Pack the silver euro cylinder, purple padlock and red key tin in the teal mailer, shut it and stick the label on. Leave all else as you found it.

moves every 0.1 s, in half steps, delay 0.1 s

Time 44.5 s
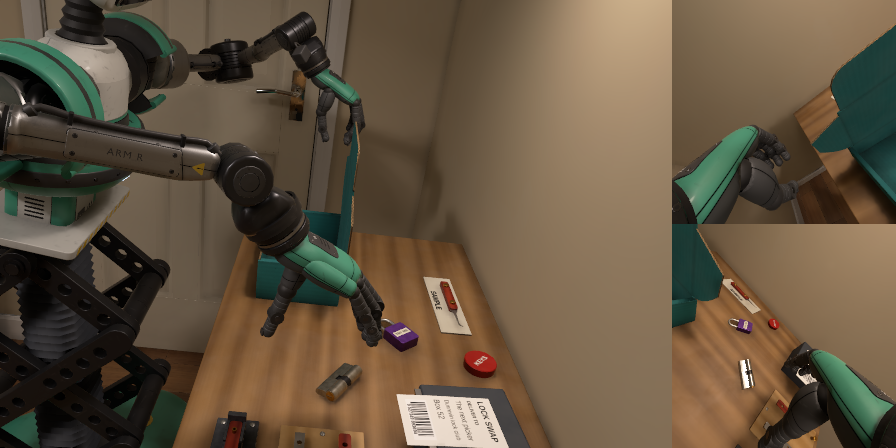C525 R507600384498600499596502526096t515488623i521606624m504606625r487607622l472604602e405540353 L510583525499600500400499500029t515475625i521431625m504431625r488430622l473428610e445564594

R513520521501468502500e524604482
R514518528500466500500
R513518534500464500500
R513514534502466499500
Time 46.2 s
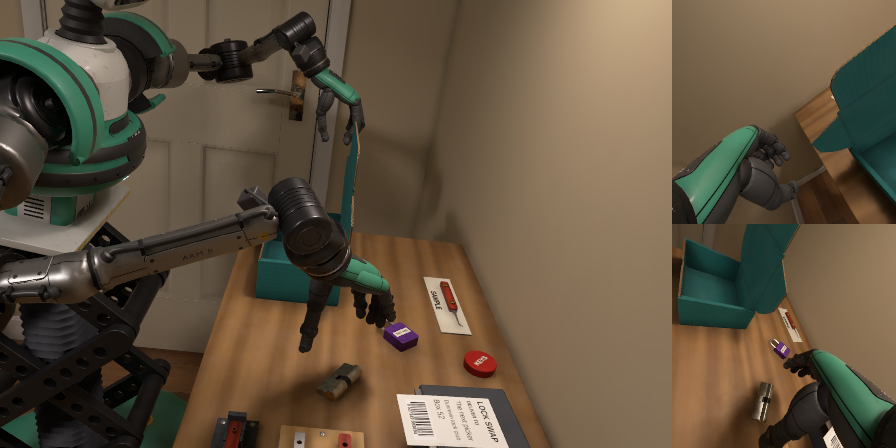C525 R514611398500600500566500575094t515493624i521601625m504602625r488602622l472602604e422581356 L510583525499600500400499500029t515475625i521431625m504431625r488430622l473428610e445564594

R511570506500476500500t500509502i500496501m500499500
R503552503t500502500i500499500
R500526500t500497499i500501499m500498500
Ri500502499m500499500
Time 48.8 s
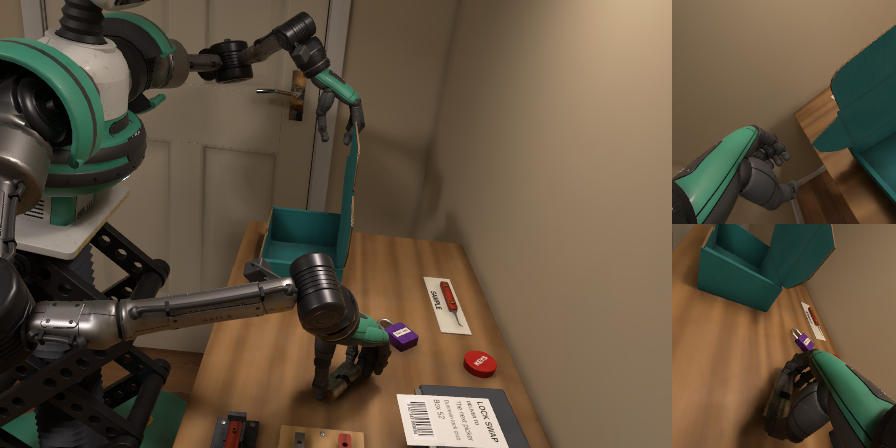C525 R516627398501600500556500583064t515508624i521587625m504588625r488580622l473583609e424586358 L510583525499600500400499500029t515475625i521431625m504431625r488430622l473428610e445564594

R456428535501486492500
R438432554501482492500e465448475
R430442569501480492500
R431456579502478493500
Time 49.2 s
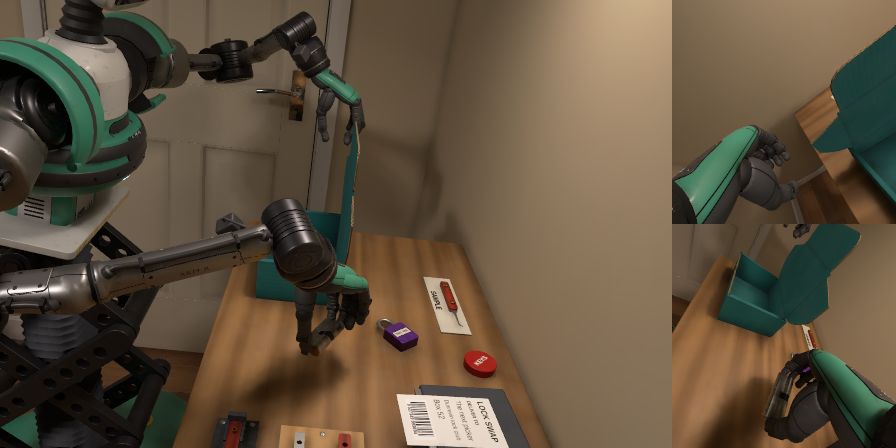C525 R505613409508600500545496589052t515517624i520582625m504584625r488580622l472583609e417576353 L510583525499600500400499500029t515475625i521431625m504431625r488430622l473428610e445564594

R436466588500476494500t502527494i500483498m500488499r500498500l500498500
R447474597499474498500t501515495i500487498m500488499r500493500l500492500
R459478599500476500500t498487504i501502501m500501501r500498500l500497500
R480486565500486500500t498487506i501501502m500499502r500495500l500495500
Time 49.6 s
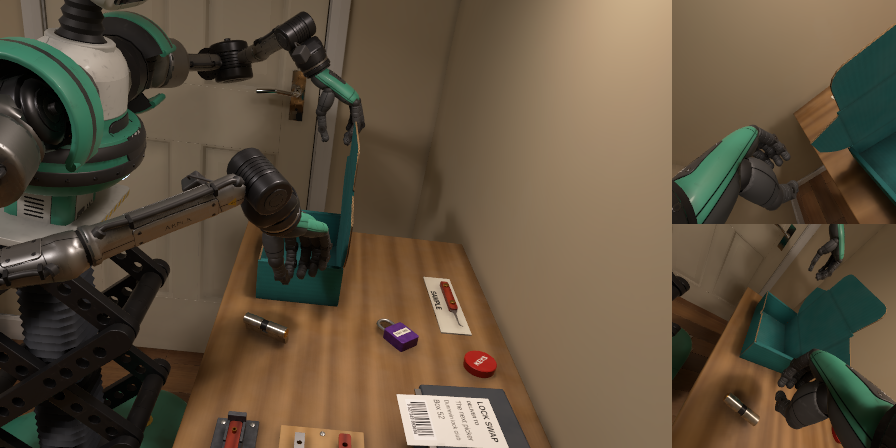C525 R493607429511599501528496596011t517541620i520564624m504570624r488576622l472577609e420579355 L510583525499600500400499500029t515475625i521431625m504431625r488430622l473428610e445564594

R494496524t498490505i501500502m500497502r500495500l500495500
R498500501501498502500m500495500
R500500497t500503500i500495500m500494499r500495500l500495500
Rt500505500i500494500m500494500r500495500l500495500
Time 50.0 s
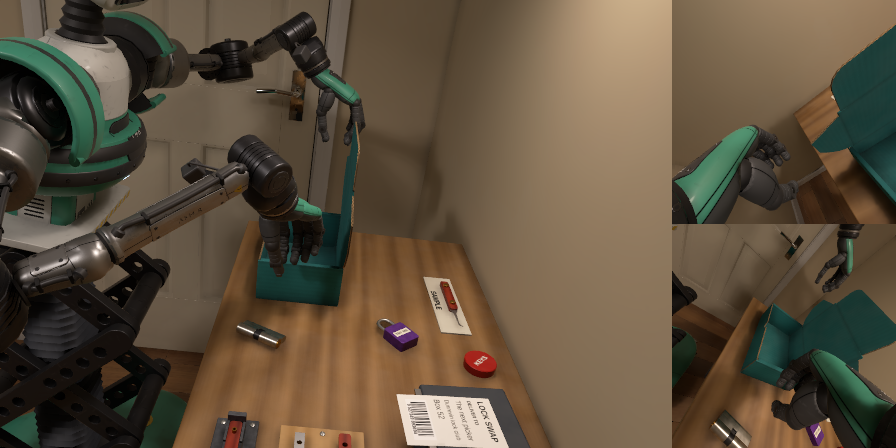C525 R492606432510599502526496597019t515531625i521563626m504567625r488570622l472572609e422581356 L510583525499600500400499500029t515475625i521431625m504431625r488430622l473428610e445564594

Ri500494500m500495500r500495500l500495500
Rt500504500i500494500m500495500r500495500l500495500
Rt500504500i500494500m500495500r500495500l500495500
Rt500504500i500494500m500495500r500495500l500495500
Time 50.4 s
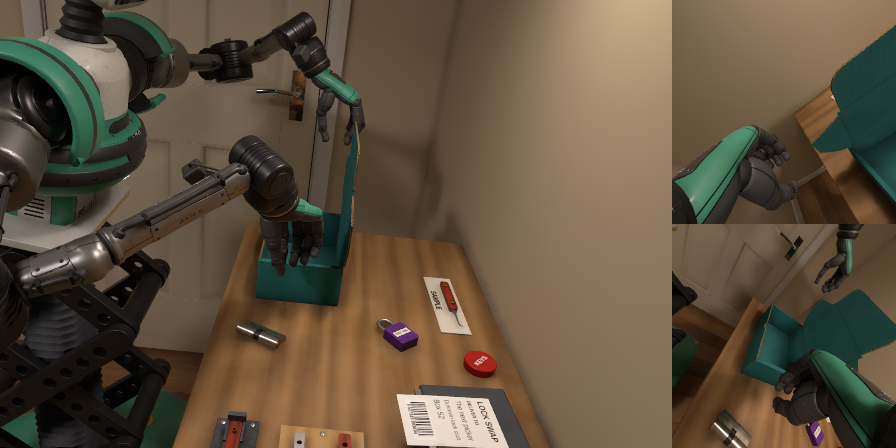C525 R492606432510599502526495597006t515537625i521556626m504560625r488564622l472565609e422581356 L510583525499600500400499500029t515475625i521431625m504431625r488430622l473428610e445564594

Rt500504500i500495500m500495500r500495500l500495500
Rt500504500m500495500r500495500l500496500
Rt500497501i500506501m500494497r500496499
Rt499480503i499520503m501487485r501489492l502494498
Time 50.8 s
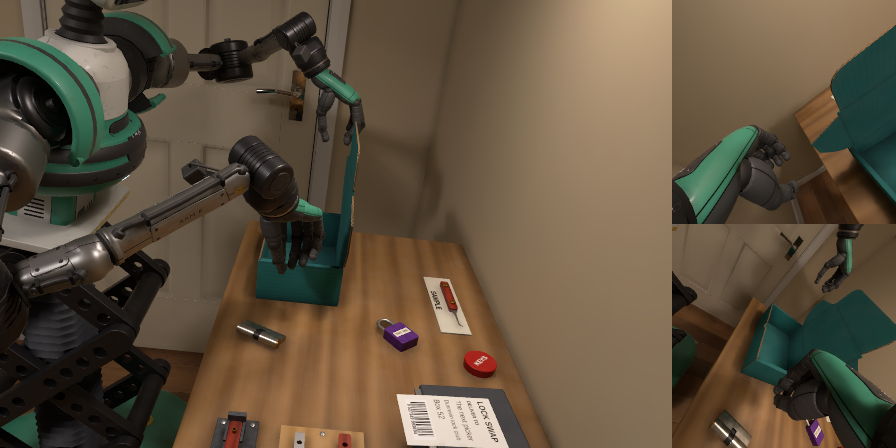C525 R492606432510599502526495597000t515540625i521553626m504553625r488558622l472560609e422581356 L510583525499600500400499500029t515475625i521431625m504431625r488430622l473428610e445564594

Rt500466502i499542501m502485466r502480473l507483486
Rt501464499i497544498m502493458r502485458l508478468
Rt501469496i496528496m501502469r501496459l504487459
Rt500479496i495517495r500502475l500497471
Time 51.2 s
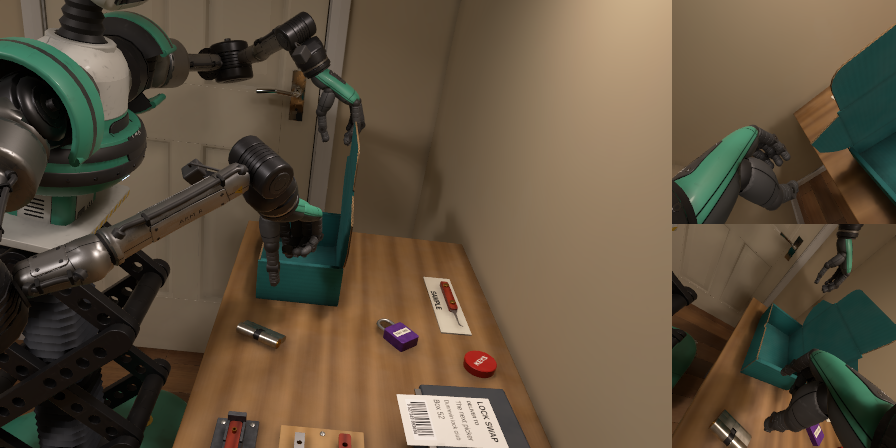C525 R492606432510599502526495597054t516500626i518596627m506541579r490539577l480536576e422581356 L510583525499600500400499500029t515475625i521431625m504431625r488430622l473428610e445564594

Rm500502495r500501492l500502486
Rm500501498r500500498l500501497
Rt500502500i500499500r500500498l500501496
R499502498t500508501i500492500
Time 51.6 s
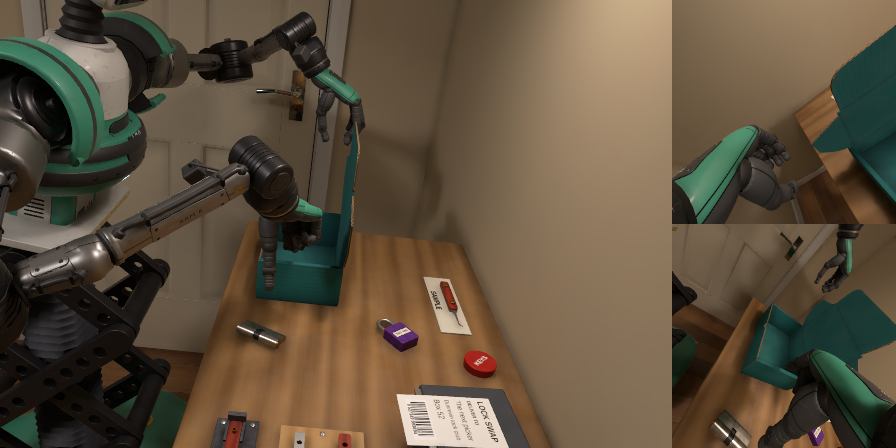C525 R492606432510599502526496597068t515489623i515601625m506544574r490540568l479539562e422581356 L510583525499600500400499500029t515475625i521431625m504431625r488430622l473428610e445564594

R496506495t500513501i500490500
R495512491498502501500t500513499i500492498
R495516488500504503500t500512492i500491490
R494520487500504503500t500512484i501488482
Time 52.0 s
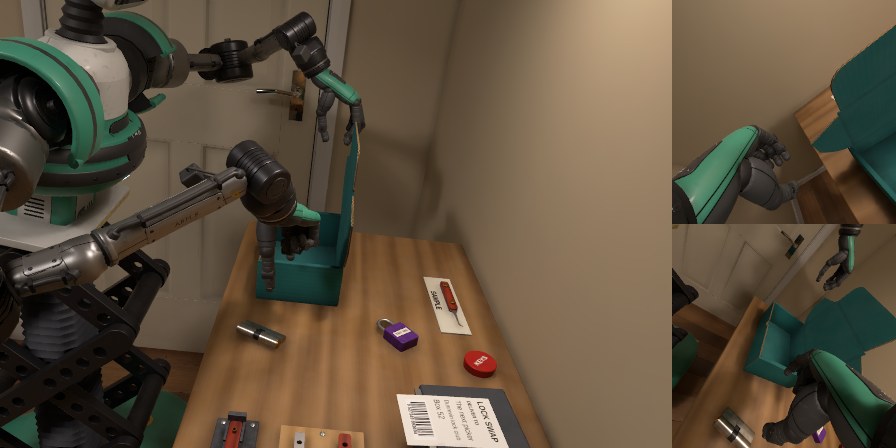C525 R492608430509600502527496596044t515506622i515587623m506544574r490540566l479539559e420580355 L510583525499600500400499500029t515475625i521431625m504431625r488430622l473428610e445564594

R493522482500506503500t501510485i501491485
R491526481500508503500t500504491i500497492
R490528479500508506500t499502498i499500500
R490530479500508506500t500505499i500496500m500500498r500501498l500500499
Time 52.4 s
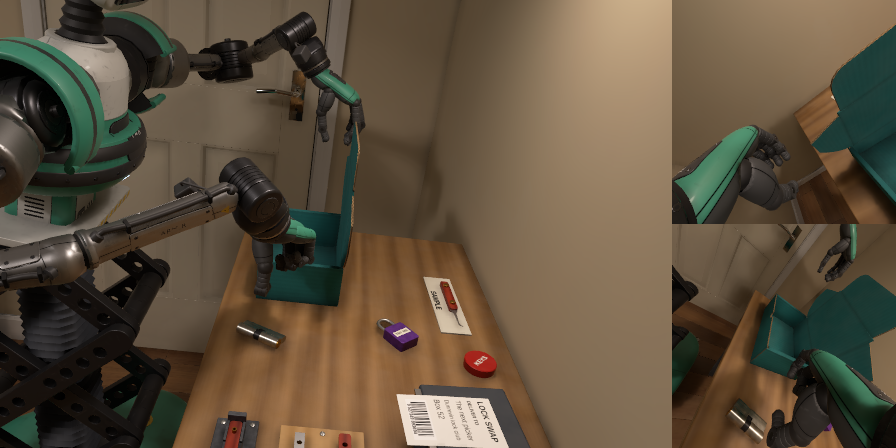C525 R490614426506600501532497595031t516515608i516578608m506544574r490540566l479539559e415575353 L510583525499600500400499500029t515475625i521431625m504431625r488430622l473428610e445564594

R492530478500510506500t500501500i500499499m499500500r500501500l501500500
R492530478500510506500t500502499i500497498m500500499r500500499l500500499
R492528478500510506500t500498499i500502500m500500501r500500501l500500501
R491526481498508504500t500499499
